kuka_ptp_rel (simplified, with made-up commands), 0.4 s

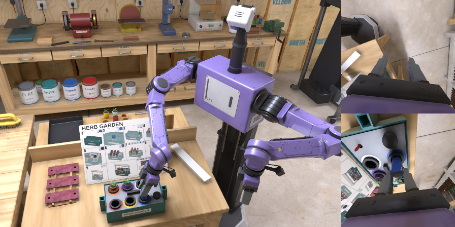R joints 94 -5 58 58 -69 -77 117, 615 14 138, 32 -18 -93, 48 88 0, 30. L joints 141 81 47 114 -43 -115 10, 431 386 313, 0 0 -100, 85 53 0, 54. Torso joints 841. Base. Camera 1116 675 1152, -57 -58 -59, -74 68 4

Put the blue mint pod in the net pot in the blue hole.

R: PTP_REL {A1 -3.12, A2 -1.59, A3 -2.03, A4 -3.19, A5 -1.40, A6 2.88, A7 -1.08}
R: GRIP(27.4)
L: PTP_REL {A1 -0.07, A2 -0.13, A3 0.00, A4 -0.10, A5 0.00, A6 0.11, A7 -0.07}
